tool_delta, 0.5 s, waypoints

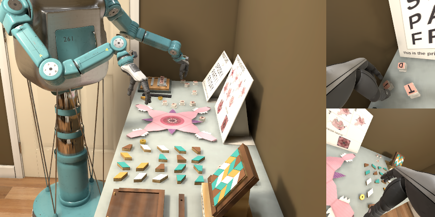R -87 535 1426, 0 100 0, 70 0 -71, 96, tips 15 -12 123, 21 106 124, 4 106 125. L 143 687 2206, 0 100 -1, -49 0 -87, 21, tips 15 -22 124, 15 -72 126, 6 -44 74. Base. Camera 733, 1 38 93, 100 -3 0

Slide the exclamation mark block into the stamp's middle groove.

R500500500 L498497511501500498499t500499500i500502500m500500500 B500500500
